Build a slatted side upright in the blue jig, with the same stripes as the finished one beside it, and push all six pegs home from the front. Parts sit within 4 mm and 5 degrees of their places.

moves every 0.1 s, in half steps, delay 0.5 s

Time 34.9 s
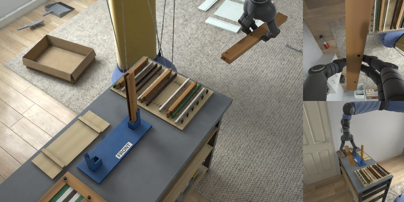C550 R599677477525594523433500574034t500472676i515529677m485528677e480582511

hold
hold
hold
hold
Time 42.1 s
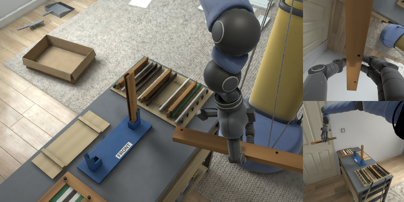C550 R560677356533594489531500595034t500472676i515529677m485528677e530582476

hold
hold
hold
hold
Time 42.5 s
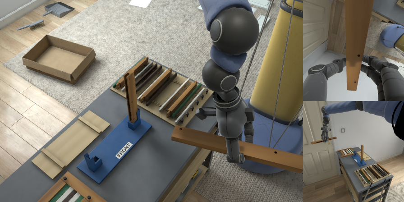C550 R559676356533594489532500595034t500472676i515529677m485528677e530582476

hold
B501503496
R506500500 B504508491
B506514486
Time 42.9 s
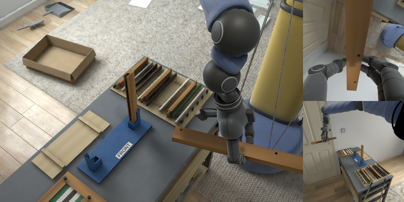C550 R559677356532594489532500595034t500472676i515529677m485528677e531582476

B508518480
B511523475
B513527470
B515532464
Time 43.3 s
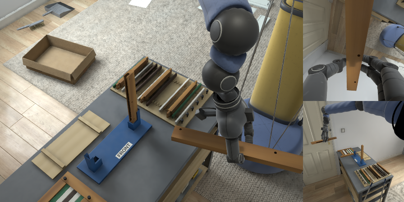C550 R558677356532594489532500595034t500472676i515529677m485528677e531582476

B517536460
B520540456
B522543452
B523547447
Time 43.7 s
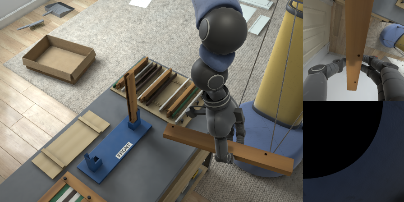C550 R551677356532594487538500593034t500472676i515529677m485528677e531582477

B525550443
B527554439
B528556437
B530558434
